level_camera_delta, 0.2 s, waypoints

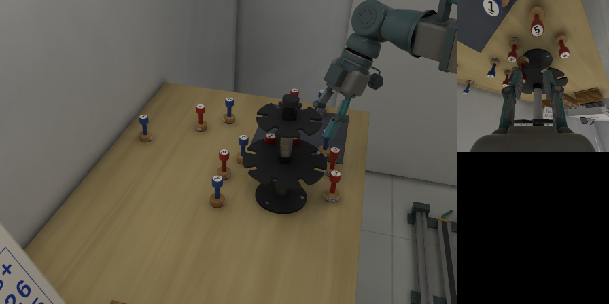R 203 528 834, -37 91 -21, 55 2 -84, 36. Base. Camera 664, 1 58 81, 100 -1 0

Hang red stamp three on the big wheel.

R529486484500522500500
